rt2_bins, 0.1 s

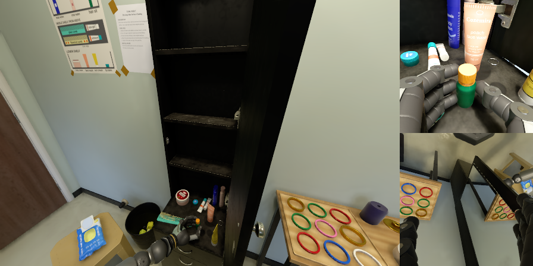R 279 -242 626, 21 31 -93, -44 87 20, 126, tips 0 -75 145, 23 74 147, 0 74 147, -23 74 147. L 571 179 42, 83 -48 -29, -50 -87 0, 22, tips 0 20 145, 23 -17 146, 0 -20 147, -23 -18 146. Base. Head 17 25. Camera 140 27 816, 86 27 -42, 30 -95 0

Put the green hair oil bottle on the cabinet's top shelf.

0 128 128 128 128 128 128 0 128 128 128 128 128 128 128 128 128 128 128 128 128 128 128 128 128 128 241 128 127 128 128 128 128 128 129 128 128 128 128 128 128 128 128 128
